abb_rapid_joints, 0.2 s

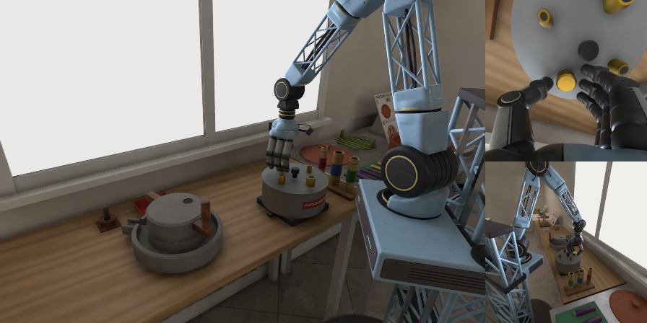R joints 51 15 13 130 0 38 -114, 430 -278 163, 1 6 -100, 24 97 6, 48, tips 0 -37 176, 30 34 178, 0 35 178, -30 34 178. Torso joints 524. Camera 361 797 657, 19 -89 -42, -98 -21 2
MoveAbsJ [51.0,14.7,13.5,129.7,-0.1,37.7,-113.9], vmax, fine, tool0;
g_MoveTo 48.0;
Set_thumb [0.0,-36.5,175.9];
Set_index [30.3,33.9,177.7];
Set_middle [0.0,34.8,178.3];
Set_ring [-30.3,34.0,177.6];
Set_torso [524.1];

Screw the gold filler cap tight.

MoveAbsJ [51.1,14.3,13.2,130.0,0.2,37.6,-112.9], vmax, fine, tool0;
g_MoveTo 38.2;
Set_thumb [0.0,-30.5,175.9];
Set_index [30.3,28.9,178.7];
Set_middle [0.0,28.8,178.3];
Set_ring [-30.3,29.0,178.6];
